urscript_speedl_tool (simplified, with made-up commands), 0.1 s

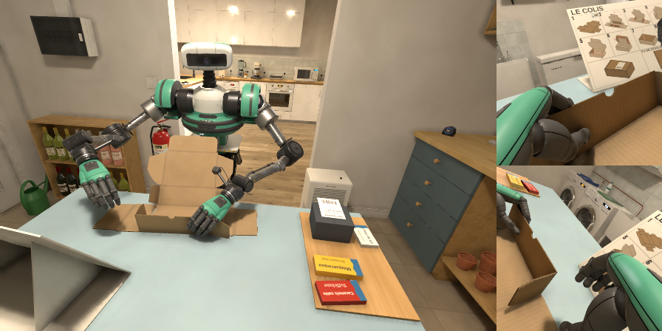R -413 425 613, 28 96 -10, 60 -25 -76, 58, tips 15 10 124, 21 83 126, 4 83 125, -13 84 122, -28 86 109. L -159 506 591, -61 76 -21, 24 43 87, 0, tips 19 -46 122, 21 -61 124, 6 -51 125, -13 -52 122, -27 -55 108. Base. Camera 1341, 2 43 90, 100 -4 0

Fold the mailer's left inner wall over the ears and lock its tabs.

right: speedl(in_tool([-0.063, -0.082, -0.015, -0.35, -0.04, -0.61]), a=5)
right: rq_move(101)
right: set_thumb([0.000, 0.000, 0.000])
right: set_index([0.000, 0.000, 0.000])
right: set_middle([0.000, 0.000, 0.000])
right: set_ring([0.000, 0.000, 0.000])
right: set_little([0.000, 0.000, 0.000])
left: speedl(in_tool([0.000, 0.000, 0.000, 0.00, 0.00, 0.00]), a=5)
left: rq_move(255)
left: set_thumb([0.000, 0.000, 0.000])
left: set_index([0.000, 0.000, 0.000])
left: set_middle([0.000, 0.000, 0.000])
left: set_ring([0.000, 0.000, 0.000])
left: set_little([0.000, 0.000, 0.000])
set_base([0.000, 0.000, 0.00])
